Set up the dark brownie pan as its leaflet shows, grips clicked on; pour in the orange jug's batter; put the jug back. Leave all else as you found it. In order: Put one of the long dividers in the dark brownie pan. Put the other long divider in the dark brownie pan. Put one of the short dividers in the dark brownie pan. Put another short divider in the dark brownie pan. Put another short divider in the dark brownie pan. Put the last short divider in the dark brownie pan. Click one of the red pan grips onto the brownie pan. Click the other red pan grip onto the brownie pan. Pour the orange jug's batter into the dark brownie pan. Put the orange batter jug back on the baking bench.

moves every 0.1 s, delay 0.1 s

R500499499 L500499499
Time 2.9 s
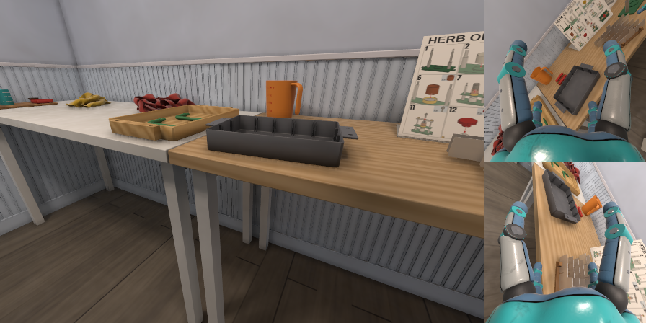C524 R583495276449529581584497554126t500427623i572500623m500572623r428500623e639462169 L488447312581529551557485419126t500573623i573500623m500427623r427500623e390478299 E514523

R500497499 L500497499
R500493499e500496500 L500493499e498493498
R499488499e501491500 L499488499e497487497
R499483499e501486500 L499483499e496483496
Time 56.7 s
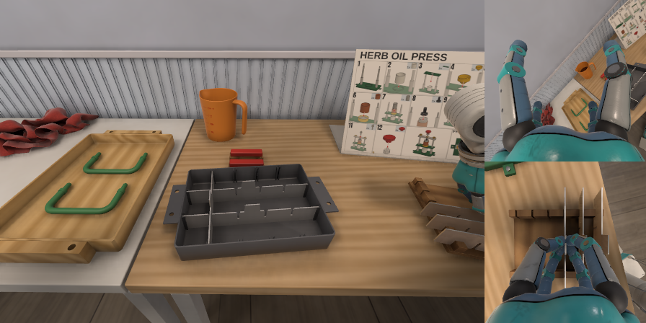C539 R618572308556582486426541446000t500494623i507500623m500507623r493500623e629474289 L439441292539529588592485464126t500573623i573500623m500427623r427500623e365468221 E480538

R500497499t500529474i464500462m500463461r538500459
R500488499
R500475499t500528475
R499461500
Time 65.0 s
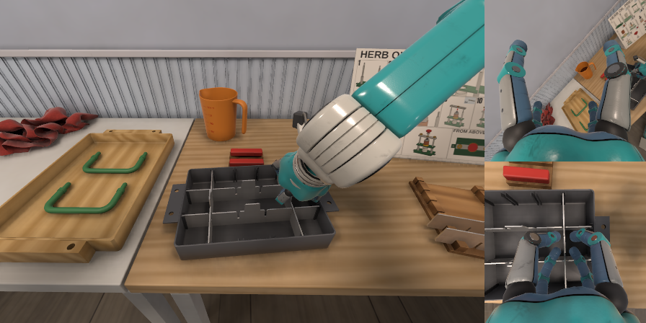C539 R526564317500583556573538444024t500481623i519500623m500519623r481500623e585486313 L439440292539529588592485464126t500573623i573500623m500427623r427500623e366468221 E480538

R527478495495513507500
R530490494495516508500
R531497493494517508500
R530498494494516508500
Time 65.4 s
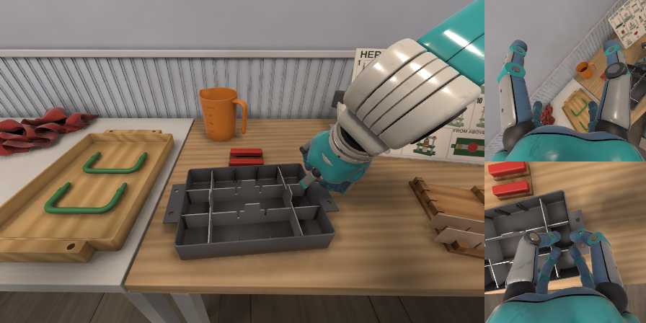C539 R536559315502587550558540429024t500481623i519500623m500519623r481500623e595481312 L439440292539529588592485464126t500573623i573500623m500427623r427500623e365468221 E480538

R531498494495516508500
R531498493495516508500
R531497493494517507500
R531498494494517506500
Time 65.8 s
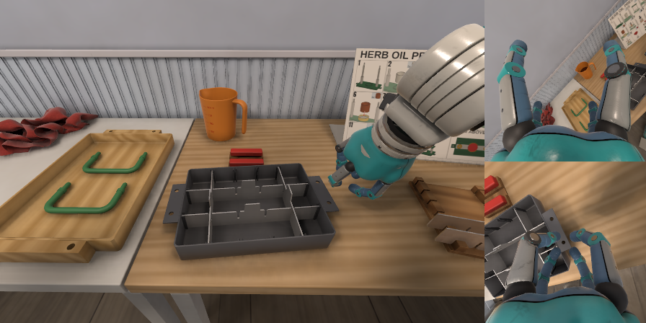C539 R549559313502591542534539414024t500481623i519500623m500519623r481500623e610478305 L439440292539529588592485464126t500573623i573500623m500427623r427500623e365468221 E480538

R531498494495517506500
R531498494495517506500
R531498494494517506500
R531498493494517505500
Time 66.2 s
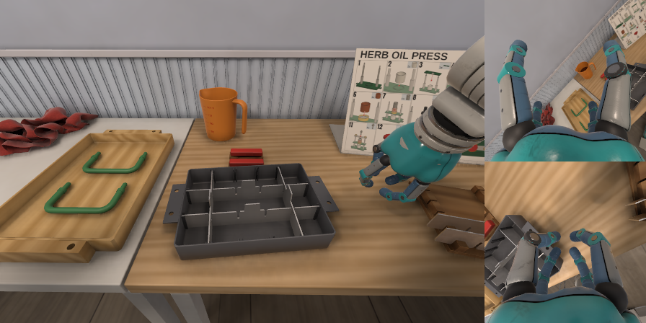C539 R565558310503595532504532405024t500481623i519500623m500519623r481500623e625470294 L439440292539529588592485464126t500573623i573500623m500427623r427500623e365468221 E480538

R530497494495518504500
R530498494495518504500
R531498494495518504500
R532498494495518504500
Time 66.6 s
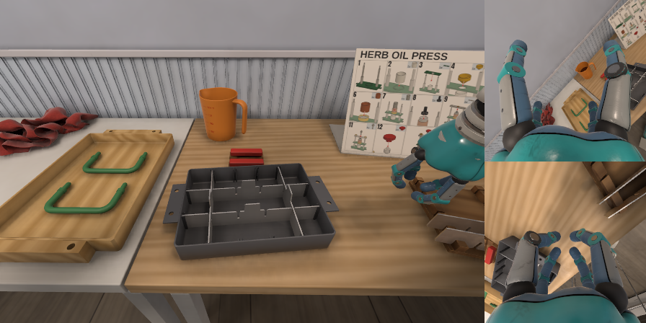C539 R578558307504597524477524406024t500481623i519500623m500519623r481500623e633462285 L439440292539529588592485464126t500573623i573500623m500427623r427500623e366468221 E480538

R531498494495518503500
R531498494495518502500
R531498494495518502500
R531498494495518502500
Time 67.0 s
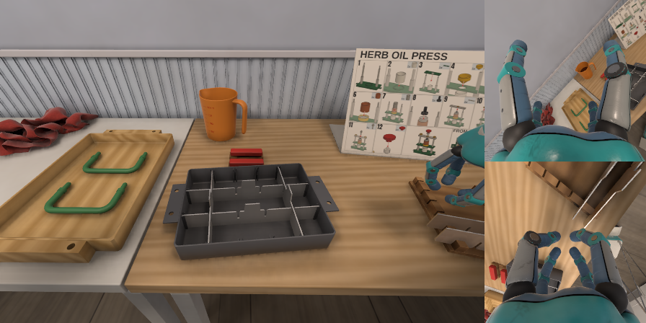C539 R591557305506599516451516414024t500481623i519500623m500519623r481500623e637455276 L439440292539529588592485464126t500573623i573500623m500427623r427500623e366468221 E480538

R531498494495518502500
R531498494495518501500
R531498494495518501500
R531499494495518500500
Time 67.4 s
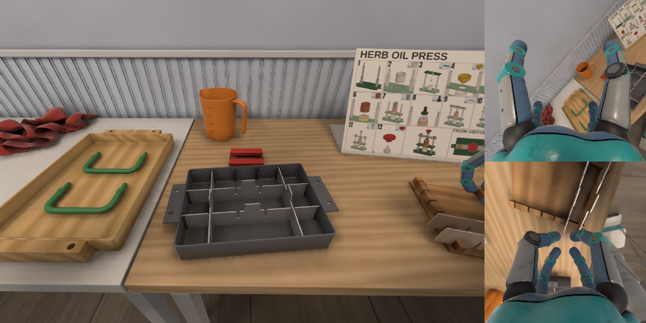C539 R604557302506600507430509430024t500481623i519500623m500519623r481500623e639449269 L439440292539529588592485464126t500573623i573500623m500427623r427500623e365468221 E480538

R530502494495518500500
R527506494496516500500
R520512496497511500500
R511515498498506500500
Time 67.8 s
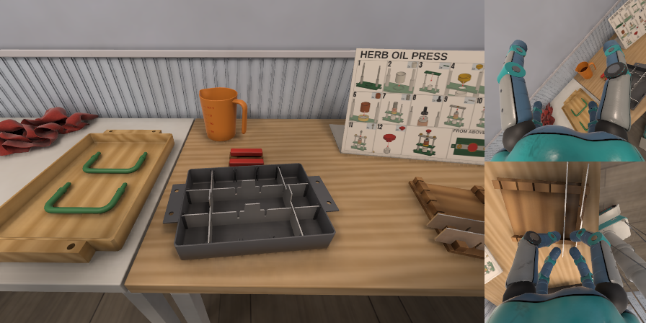C539 R615560300507600499415505447024t500481623i519500623m500519623r481500623e640448267 L439440292539529588592485464126t500573623i573500623m500427623r427500623e365468221 E480538

R504511499
hold
R500499499
hold
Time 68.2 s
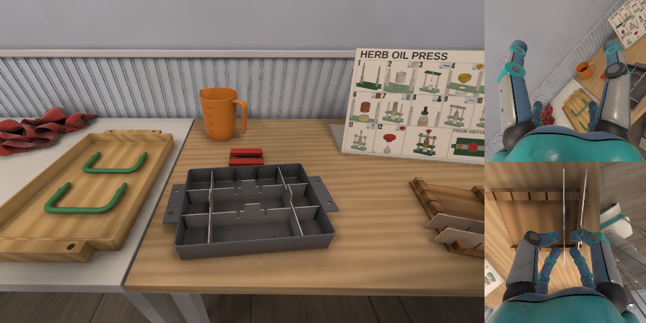C539 R616563300507600498414505448024t500481623i519500623m500519623r481500623e640450269 L439440292539529588592485464126t500573623i573500623m500427623r427500623e366468221 E480538

hold
hold
R500507500
R500516500
R501519500500501500500
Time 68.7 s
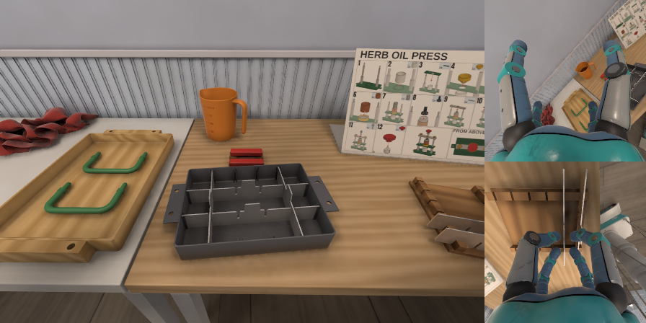C539 R617566300507600498415505448024t500481623i519500623m500519623r481500623e639453271 L439440292539529588592485464126t500573623i573500623m500427623r427500623e366468221 E480538

R501515500
R500508499
R500502499
hold
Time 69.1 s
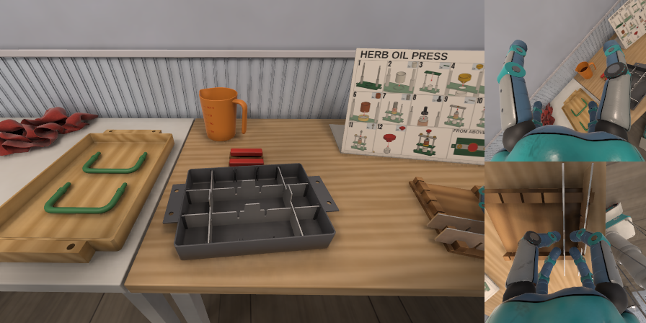C539 R617571300507600498414505449024t500481623i519500623m500519623r481500623e639456273 L439440292539529588592485464126t500573623i573500623m500427623r427500623e365468221 E480538

hold
Rt500504500i496500500m500497500r503500500
Ri495500500m500496500r504500500
Rt500505500i495500499m500496500
Rt500504500i494500499m500496500r504500500
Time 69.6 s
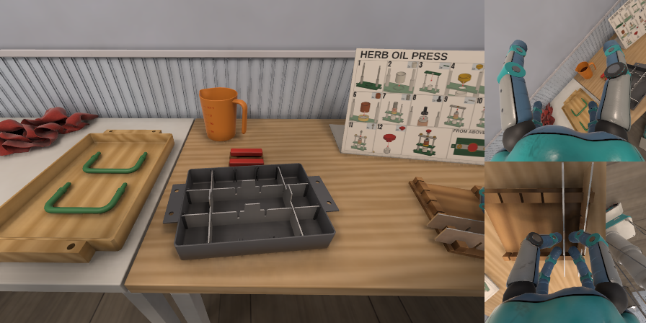C539 R617571300507600498414505449017t500485623i515500623m500516623r484500623e639456273 L439440292539529588592485464126t500573623i573500623m500427623r427500623e365468221 E480538

Rt500504500i495500500m500496500r504500500
Rt500504500i496500500m500496500r504500500
Rt500505500i496500500m500495500r504500500
Rt500505500i495500500m500495500r504500500
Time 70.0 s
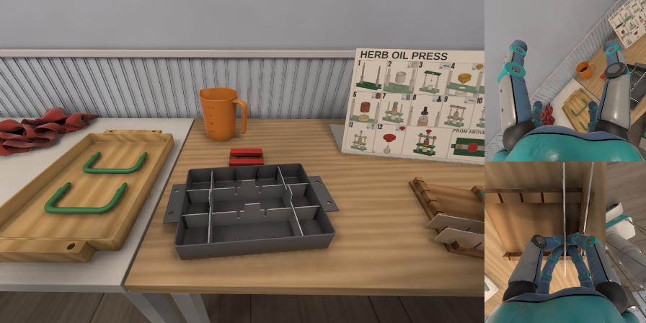C539 R617571300507600498414505449008t500490623i510500623m500511623r488500623e639456273 L439440292539529588592485464126t500573623i573500623m500427623r427500623e365468221 E480538

Rt500503500i497500500m500495500r504500500
Rt500499500i501500500m500499500r505500500
Ri501500499r505500500
Rt500508496i489500494m500489494r509500495
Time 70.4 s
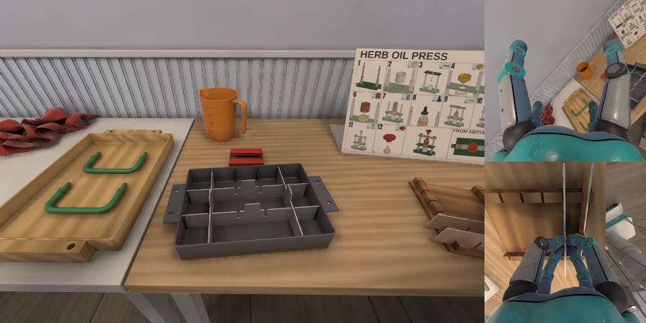C539 R617571300507600498414505449006t500490624i510500624m500510624r491500624e639456273 L439440292539529588592485464126t500573623i573500623m500427623r427500623e366468221 E480538

Rt500520487i472500480m500473480r524500481
Rt500529477i462500464m500462464r535500464
R500497499t500529475i461500461m500462460r537500461
R500487499
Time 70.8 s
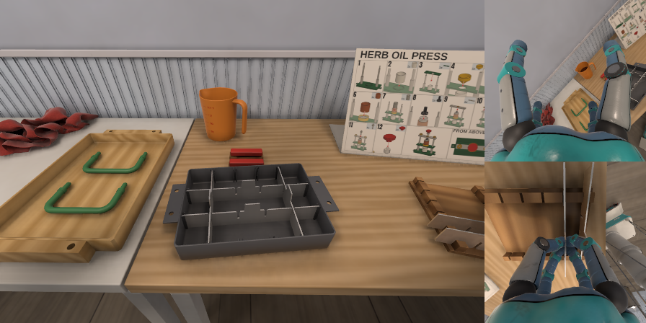C539 R617571300507600498414505449000t500494622i507500622m500507622r493500622e639456273 L439440292539529588592485464126t500573623i573500623m500427623r427500623e365468221 E480538

R500475500r536500462
R499462500
R495455501500501500500m500463461
R479463504500507500500
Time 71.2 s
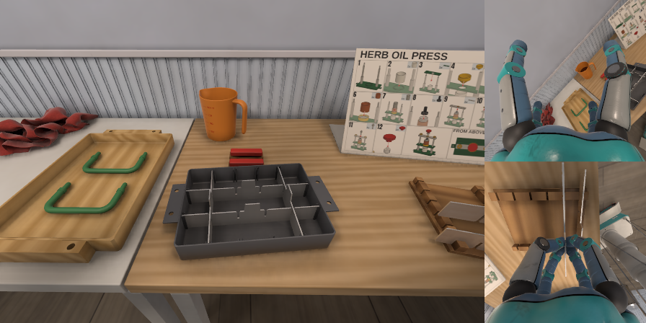C539 R616557300507600498414505450000t500494622i506500622m500507622r493500622e640446266 L439440292539529588592485464126t500573623i573500623m500427623r427500623e365468221 E480538

R461478506500513500500
R449491508500517500500
R446498510500518500500e490520534
R445500510500519500500
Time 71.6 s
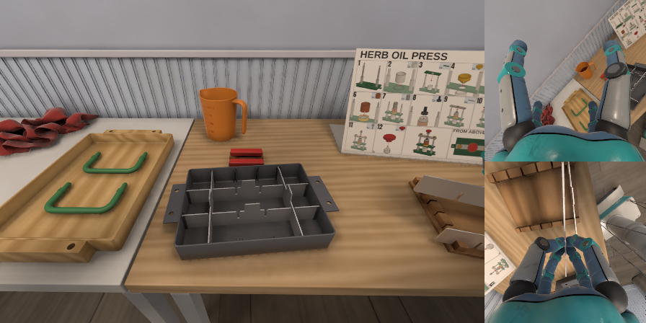C539 R596552303506600497405505470000t500494622i506500622m500507622r493500622e638451273 L439440292539529588592485464126t500573623i573500623m500427623r427500623e365468221 E480538

R445499509500519500500
R446500508500519500500
R446500509500519500500
R445500509500519500500
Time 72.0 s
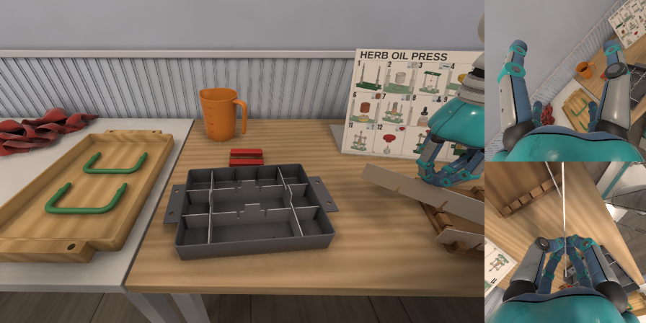C539 R572552307506600495400505498000t500494622i506500622m500507622r493500622e628461290 L439440292539529588592485464126t500573623i573500623m500427623r427500623e365468221 E480538

R445499509500519501500
R445499509500519501500
R446499509500519500500
R445500509500519500500e457516528
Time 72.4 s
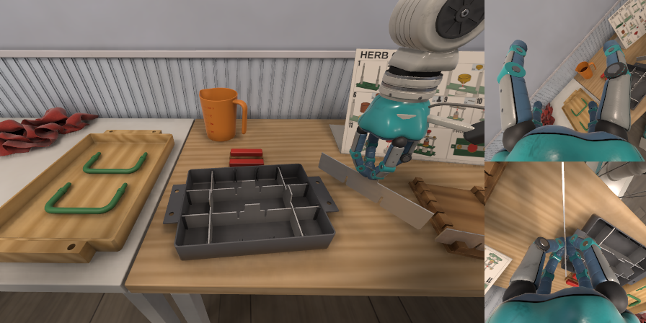C539 R549552311504600493403505525000t500494622i506500622m500507622r493500622e613471304 L439440292539529588592485464126t500573623i573500623m500427623r427500623e365468221 E480538

R445500509501518500500
R446499509501518500500
R446500508500519500500
R448501508500518501500t499528476i462501460m499463461
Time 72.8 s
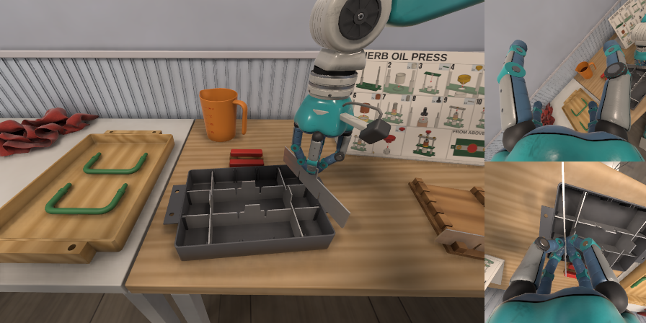C539 R528553315502600493412505548000t500494622i506500622m500507622r493500622e598476311 L439441292539529588592485464126t500573623i573500623m500427623r427500623e365468221 E480538

R453505507501516501500t499528476m499463461
R469511505501510500500t499528476m499463461
R486516502500505500500t499528476m499463461
R498511500t499528476m499463461
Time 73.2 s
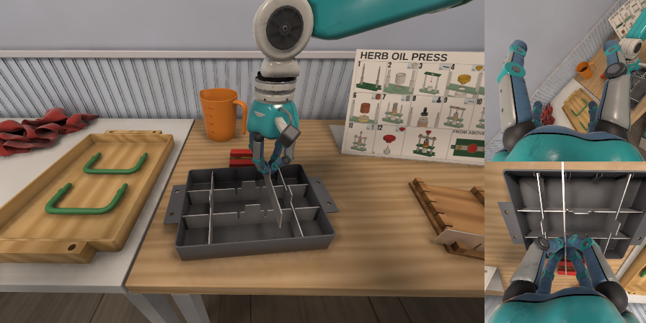C539 R511558317501600493424506564000t500494622i506500622m500507622r493500622e580483315 L439441292539529588592485464126t500573623i573500623m500427623r427500623e366468221 E480538

R501503499t499527476i462501460m498463461
Rt499527476i462501460m498463461
R500499499t499528476i462501460m498463461
Rt499527477i462501460m498463461r536501463
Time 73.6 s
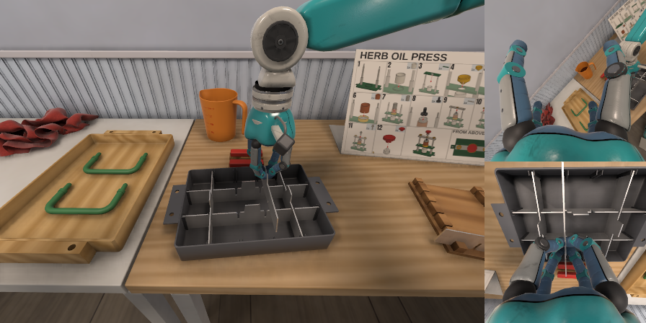C539 R511559317501600493424505564000t500494622i506500622m500507622r493500622e580484315 L439441292539529588592485464126t500573623i573500623m500427623r427500623e366468221 E480538

Rt499527477i462501460m498463461r536501463
Rt499527477i462501460m498463461r536501463
Rt499527477i462501460m498463461r536501463
Rt499527477i462501460m498463461r536501463
Rt499527477i462501460m498463461r536501463
Rt499527477i462501460m498463461r536501463
R500498499501500501500t499527477i462501460m498463461r536501463
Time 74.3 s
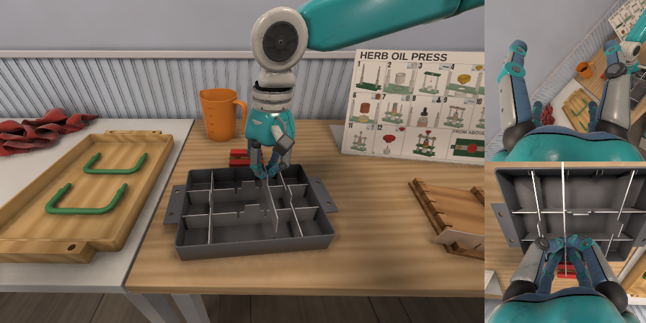C539 R511559317501600493424505564000t500494622i506500622m500507622r493500622e580484315 L439441292539529588592485464126t500573623i573500623m500427623r427500623e365468221 E480538

R500499498502501501500t499527477i462501460m498463461r536501463
R500499498503501502500t499527477i462501460m498463461r536501463
R500499498503501502500t499527477i462501460m498463461r536501463
R501499498502501502500t499527477i462501460m498463461r536501463
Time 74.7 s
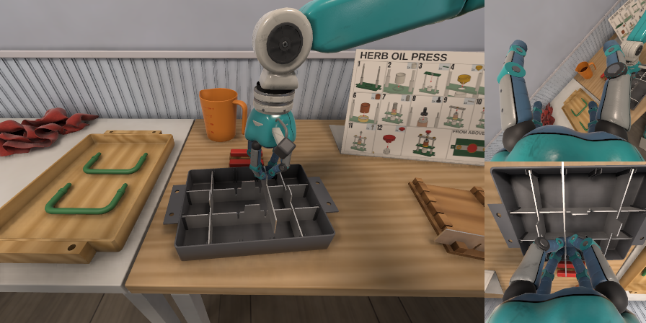C539 R511559317498600496424501565000t500494622i506500622m500507622r493500622e581484315 L439441292539529588592485464126t500573623i573500623m500427623r427500623e365468221 E480538

R501500498502501502500t499527477i462501460m498462461r536501463
R500502499t499527477i462501460m498462461r536501463e501500500
R500504499t499527477i462501460m498462461r536501463e497499501
R500504498t499527477i462501460m498462461r536501463e498502500
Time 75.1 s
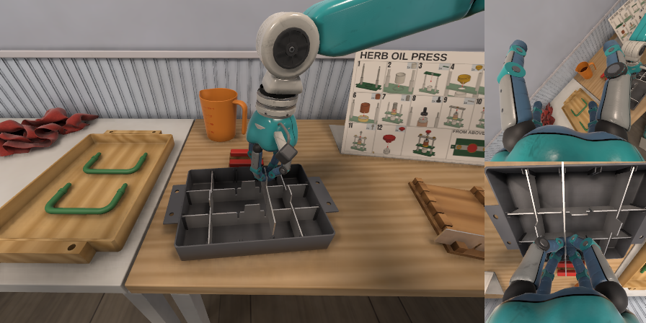C539 R511560317496600498425499566000t500494622i506500622m500507622r493500622e582484314 L439441292539529588592485464126t500573623i573500623m500427623r427500623e365468221 E480538

R500503496t499527477i462501460m498462461r536501463e500504499
R501504497t499527477i462501460m498462461r536501463e499504499
R501505499t499527477i462501460m498462460r536501463
R500509501498500500500t499527477i462501460m498462460r536501463
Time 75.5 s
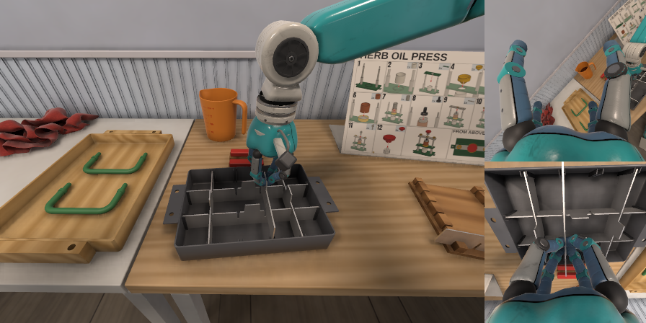C539 R511563316496600498425499566000t500494622i506500622m500507622r493500622e581486314 L439441292539529588592485464126t500573623i573500623m500427623r427500623e365468221 E480538

R500512501496500499500t499527477i462501460m498462460r536501463
R500514500t498527477i462501460m497462460r536501463
R500515500499500500500t498527477i462501460m497462460r536501463
R500512500t498527477i462501460m497462460r536501463
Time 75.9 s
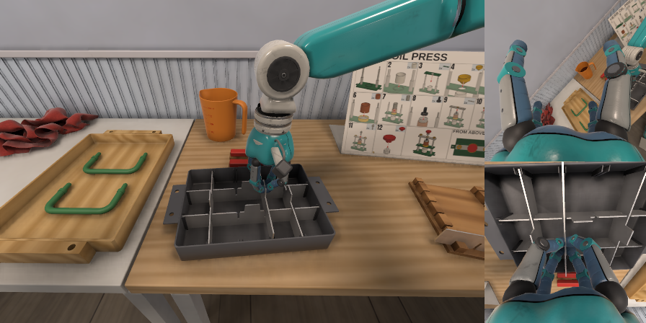C539 R511569316497600494425502566000t500494622i506500622m500507622r493500622e580489313 L439441292539529588592485464126t500573623i573500623m500427623r427500623e365468221 E480538

R500509499t498527477i462501460m497462460r536501463
R500506499t498527477i462501460m497462460r536501463
R501503499t498527477i462501460m497462460r536501463
R501501500t498527477i462501460m497462460r536501463
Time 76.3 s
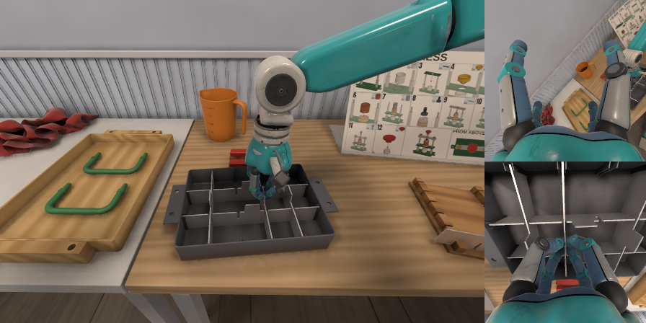C539 R511573316497600494425502566000t500494622i506500622m500507622r493500622e579492313 L439441292539529588592485464126t500573623i573500623m500427623r427500623e365468221 E480538

Rt498527477i462501460m497462460r535501464
Rt498527477i462501460m497462460r535501464
Rt498527477i462501460m497462460r535501464
Rt499521484i469501472m498468472r529501475
Rt500508496i487501493m499487493r511501494
Rt500499500i501500500m500501500r499500500
Rt500498500i502500500m500502500r498500500
R500500499t500497499i503500499m500503499r497500499
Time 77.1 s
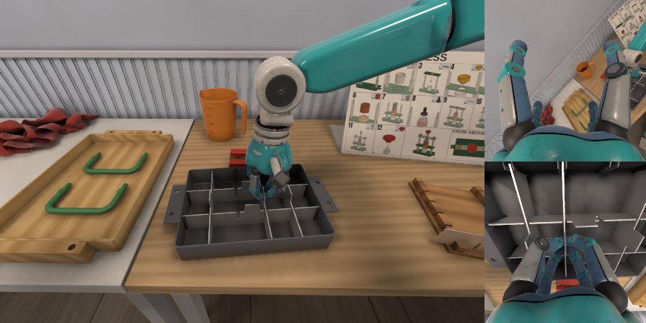C539 R511573317497600494425501566004t500492623i509500623m500509623r491500623e579492313 L439441292539529588592485464126t500573623i573500623m500427623r427500623e365468221 E480538

Rt500497499i503500499m500503499r496500499
Rt500490500i510500500m500510500r490500500
Rt500489501i511500501m500511501r490500501
Rt500493501i507500501m500507501r493500501
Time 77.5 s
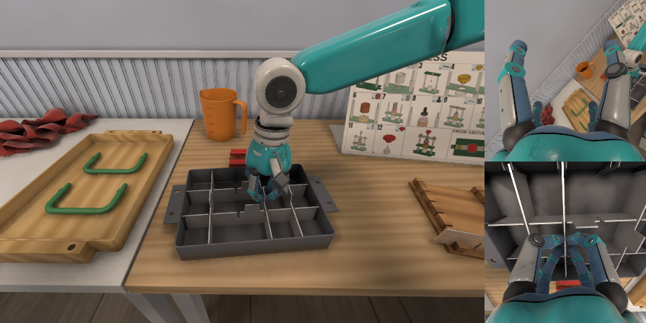C539 R511573317497600494425502566020t500483622i516500622m500516622r484500622e579492313 L439441292539529588592485464126t500573623i573500623m500427623r427500623e365468221 E480538

Rt500498501r498500501
Rt500501500
hold
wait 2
R501497500
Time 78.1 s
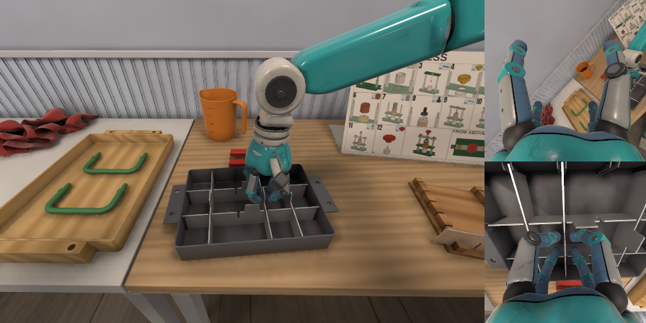C539 R510573317497600494425502566024t500481623i519500623m500519623r482500623e579492313 L439441292539529588592485464126t500573623i573500623m500427623r427500623e365468221 E480538

R501487499
R502476499500499500500
R512468497500496500500
R524467494500492500500
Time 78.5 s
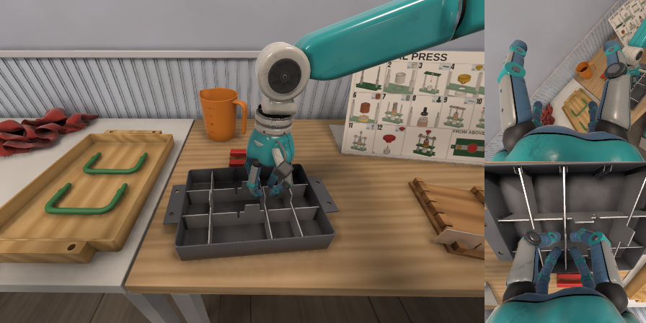C539 R513565316497600494423502564024t500481623i519500623m500519623r482500623e583487314 L439441292539529588592485464126t500573623i573500623m500427623r427500623e366468221 E480538

R537477490501487500500
R547490487501484499500e540481492
R551497486501482499500
R550497487500482500500
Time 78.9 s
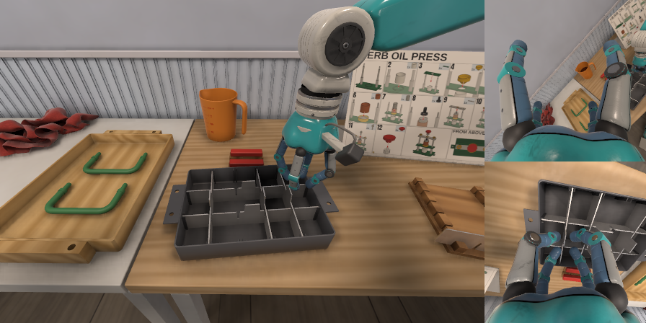C539 R531559312499600495411501546024t500481623i519500623m500519623r482500623e599478310 L439441292539529588592485464126t500573623i573500623m500427623r427500623e365468221 E480538

R551498487500482499500
R551498487500482499500
R551498487501482499500
R551498487500483499500
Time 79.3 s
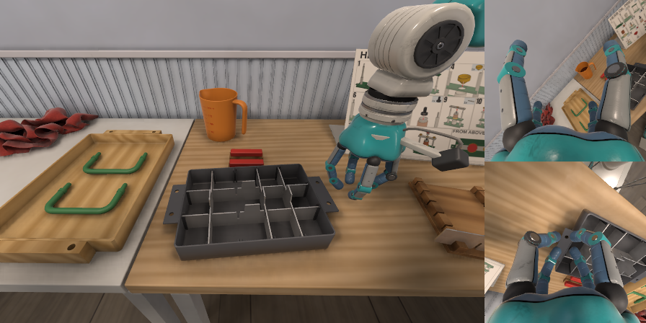C539 R553558307501600496402502520024t500481623i519500623m500519623r482500623e616471301 L439441292539529588592485464126t500573623i573500623m500427623r427500623e365468221 E480538

R550498487500483499500
R550498487500482499500
R551498487500482499500
R551498487500482500500
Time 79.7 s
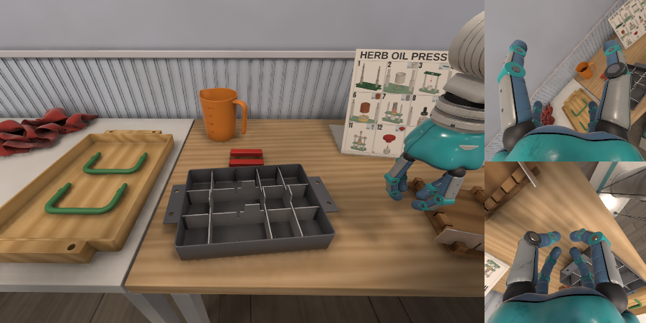C539 R575558302503600497400503494024t500481623i519500623m500519623r482500623e630462288 L439441292539529588592485464126t500573623i573500623m500427623r427500623e365468221 E480538

R551498487500482499500
R550498488500482499500
R550498488500482499500
R550498487500482499500
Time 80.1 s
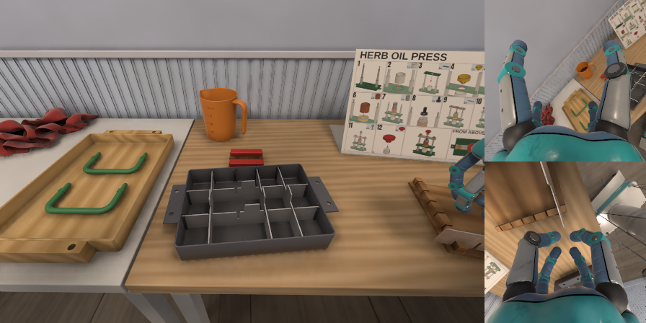C539 R597558296505600498405504468024t500481623i519500623m500519623r482500623e638452273 L439441292539529588592485464126t500573623i573500623m500427623r427500623e365468221 E480538

R547501488499483499500
R542506489499485499500
R528512493500490499500 L500499500
R513515497500495500500
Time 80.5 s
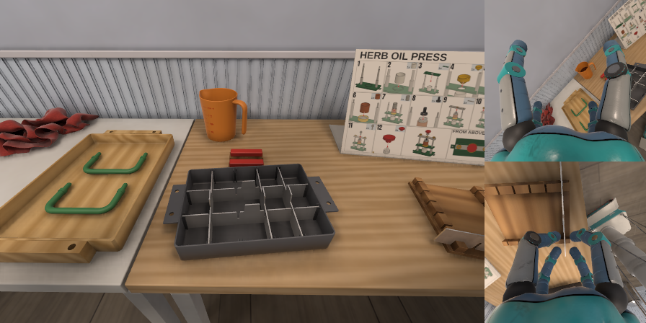C539 R614561292507600498414505449024t500481623i519500623m500519623r482500623e640447265 L439440292539529588592485464126t500573623i573500623m500427623r427500623e365468221 E480538

R503510499
R501503500
hold
R500499499
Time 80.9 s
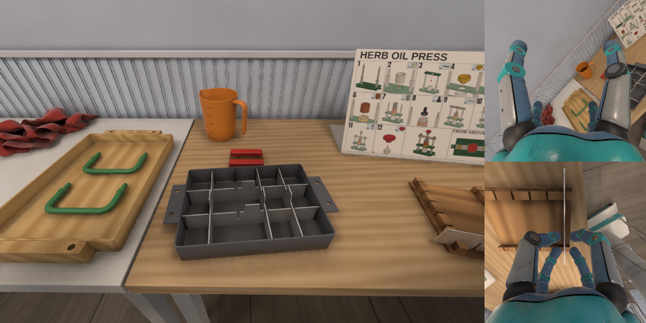C539 R615564292506600498415504448024t500481623i519500623m500519623r482500623e640449267 L439441292539529588592485464126t500573623i573500623m500427623r427500623e365468221 E480538

hold
hold
hold
R500508500
R500517500
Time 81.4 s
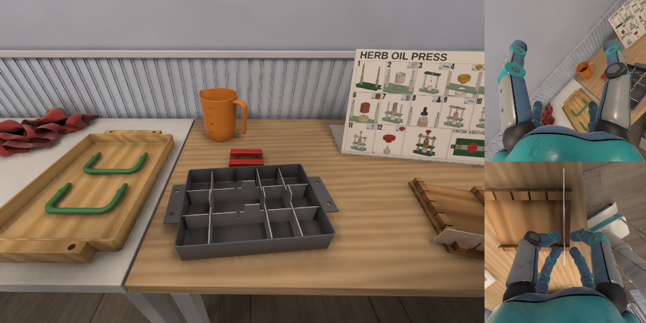C539 R615564292506600498415504448024t500481623i519500623m500519623r482500623e640449267 L439441292539529588592485464126t500573623i573500623m500427623r427500623e365468221 E480538

R500519500500500499500
R500515500
R500508499
hold
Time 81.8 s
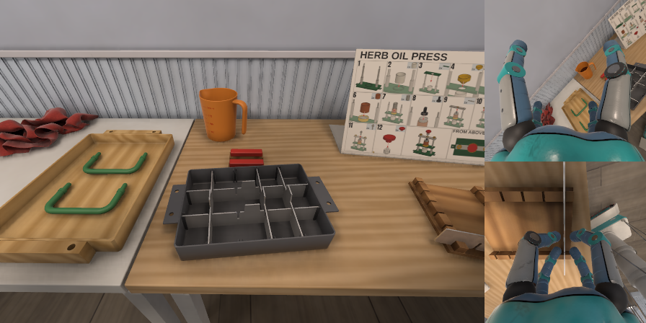C539 R614572292507600498415505448024t500481623i519500623m500519623r482500623e639455271 L439441292539529588592485464126t500573623i573500623m500427623r427500623e365468221 E480538

hold
R500499500
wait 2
Rt500504500i496500500m500495500r505500500
hold
Rt500504500i495500500m500495500r505500500
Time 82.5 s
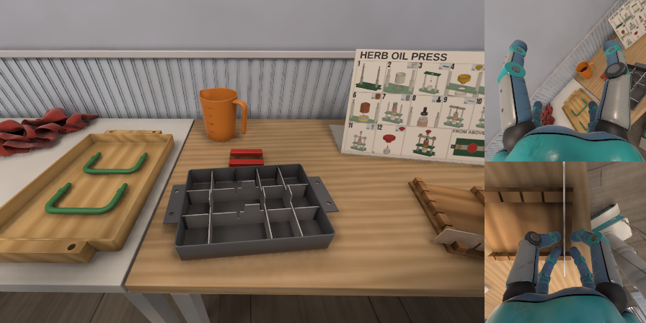C539 R615572292507600498415505448019t500484623i517500623m500516623r484500623e639455272 L439441292539529588592485464126t500573623i573500623m500427623r427500623e365468221 E480538

Rt500504500i495500500m500495500r505500500
Rt500504500i495500500m500495500r505500500
Rt500504500i495500500m500495500r505500500
Rt500505500i495500500m500494500r506500500
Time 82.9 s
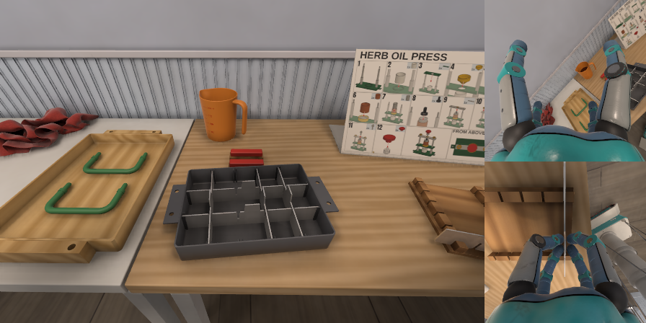C539 R615572292507600498415505448009t500489623i511500623m500511623r490500624e639455272 L439441292539529588592485464126t500573623i573500623m500427623r427500623e365468221 E480538

Rt500504500i495500500m500494500r506500500
Rt500505500m500499499r501500499
Rt500506496i490500494m500489493r511500493
Rt500517487i474500480m500473479r528500478
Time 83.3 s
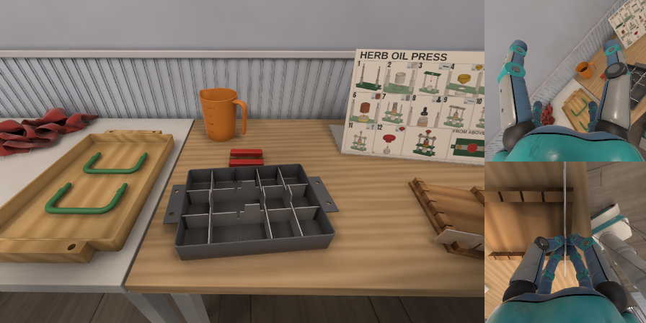C539 R615572292507600498415505448003t500492624i509500624m500509623r492500624e639455272 L439441292539529588592485464126t500573623i573500623m500427623r427500623e365468221 E480538

Rt500526477i463500463m500462463r538500462
R500493499t500527476i463500461m500462461r539500459
R500482499t500526478i464500462r538500460
R500468500
